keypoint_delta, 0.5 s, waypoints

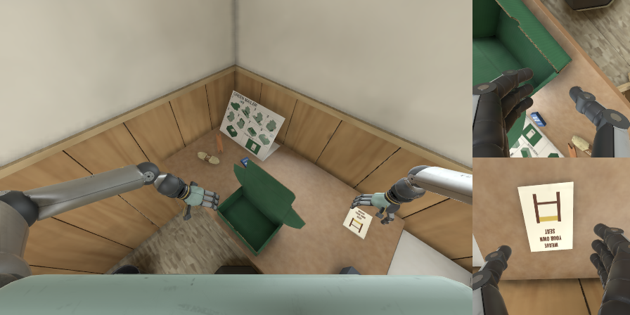R 621 773 284, -1 100 -1, -74 -1 67, 111, tips 0 -65 145, 23 64 147, 0 63 147, -23 64 147. L -121 712 299, 50 86 6, -86 49 15, 49, tips 0 35 145, 23 -33 147, 0 -33 147, -23 -33 147. Base. Head 0 52. Camera 1648, 0 78 62, 100 0 0

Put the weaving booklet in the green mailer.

R502584496507499501496499502i500500500m500500500r500500500 L499500500501500500501500500t500500500i500500500m500500500r500500500 B500500500 E500499
